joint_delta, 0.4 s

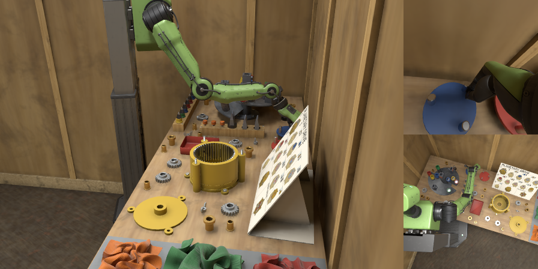R joints 26 15 67 -58 41, 637 -320 43, 12 15 -98, 77 -63 0, 0, tips 15 39 125, 17 50 125, 7 43 73, -10 40 66. Torso joints 760. Base. Camera 126 -1816 782, 6 90 -44, 100 -8 -2

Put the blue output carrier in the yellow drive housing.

R514497480504471501t501508498i500498499m500500500r500500499 B500500500
